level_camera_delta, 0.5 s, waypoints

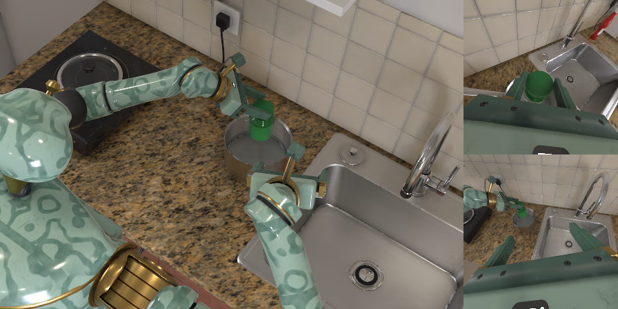R 162 984 709, 26 57 78, 97 -13 -22, 110. L 133 1173 1043, 82 56 13, 17 -2 -99, 53. Camera 1391, 4 80 60, 100 -5 0

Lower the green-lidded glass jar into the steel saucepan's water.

R499500500500500500500 L502507504500500500490
